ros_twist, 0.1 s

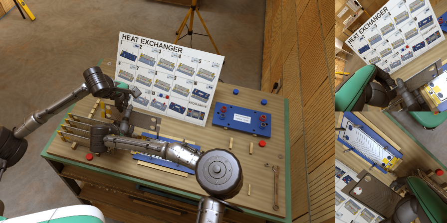R 540 70 176, 98 0 -19, -19 4 -98, 84, tips 15 -3 124, 24 95 125, 6 96 125, -10 40 66, -22 39 59. L 553 102 210, -14 -1 -99, -99 -1 14, 0, tips 14 -41 123, 23 -53 125, 4 -53 124, -11 -43 56, -22 -41 51. Base. Camera 85 -162 907, 58 13 -81, 26 -97 4

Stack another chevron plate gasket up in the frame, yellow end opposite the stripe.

right_twist: {linear: {x: 0.001, y: 0.004, z: -0.006}, angular: {x: 0.00, y: 0.00, z: 0.00}}
right_gripper: {position: 0.075}
right_thumb: {thumb_x: 0.002, thumb_y: 0.028, thumb_z: 0.001}
right_index: {index_x: 0.000, index_y: -0.029, index_z: 0.000}
right_middle: {middle_x: 0.000, middle_y: -0.026, middle_z: 0.000}
right_ring: {ring_x: 0.000, ring_y: 0.000, ring_z: 0.000}
right_little: {little_x: 0.000, little_y: 0.000, little_z: 0.000}
left_twist: {linear: {x: 0.000, y: 0.000, z: 0.000}, angular: {x: 0.00, y: 0.00, z: 0.00}}
left_gripper: {position: 0.001}
left_thumb: {thumb_x: 0.000, thumb_y: 0.000, thumb_z: 0.000}
left_index: {index_x: 0.000, index_y: 0.000, index_z: 0.000}
left_middle: {middle_x: 0.000, middle_y: 0.000, middle_z: 0.000}
left_ring: {ring_x: 0.000, ring_y: 0.000, ring_z: 0.000}
left_little: {little_x: 0.000, little_y: 0.000, little_z: 0.000}
cmd_vel: {linear: {x: 0.000, y: 0.000}, angular: {z: 0.00}}
